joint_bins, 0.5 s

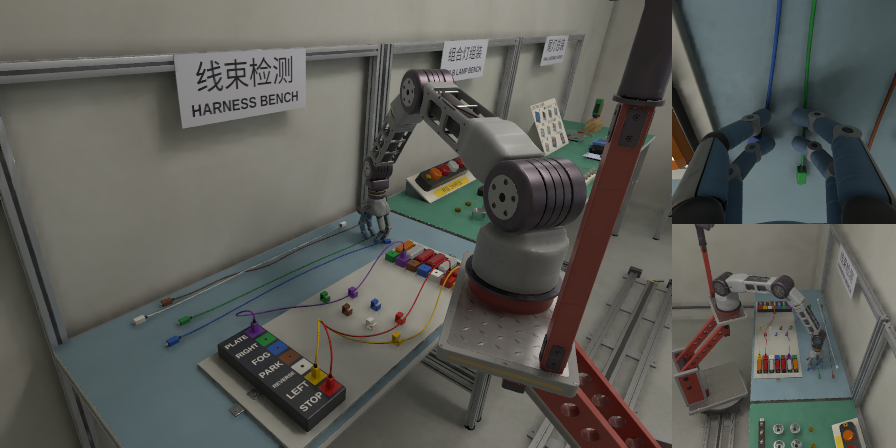R joints 50 70 73 -3 36 -26, 601 -519 822, -2 -2 -100, 93 -37 -1, 22, tips 19 -22 148, 18 16 146, -18 17 147, -18 -19 147. Torso joints 566. Base. Camera 236 792 1527, 32 -84 -44, -93 -38 3

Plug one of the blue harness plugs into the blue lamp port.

128 122 132 128 130 128 36 128 133 127 128 128 128 128 128 128 128 131 128 128 128 128 128
